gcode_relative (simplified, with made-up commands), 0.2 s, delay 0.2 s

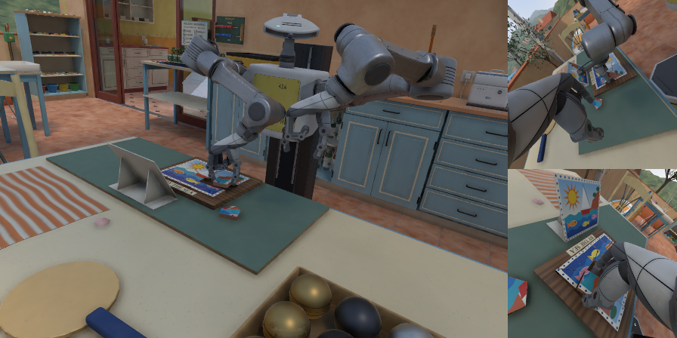R 579 134 53, 4 9 -100, 26 -96 -7, 29, tips 13 18 134, 16 79 135, 7 47 76, -11 44 67. L 595 381 215, 0 -1 -100, -18 98 0, 38, tips 12 -13 134, 16 -88 136, 7 -47 80, -11 -43 71. Base. Camera 1250 690 444, -77 -52 -37, -58 81 8

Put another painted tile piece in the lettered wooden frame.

T1 G91 G1 X2.7 Y-1.9 Z1.7 A1.0 B-2.6 C-2.0 S14.4
T1 M100 (thumb) -0.1 -1.0 -0.3
T2 G91 G1 X-0.7 Y0.8 Z0.2 A0.0 B0.0 C0.0 S37.5
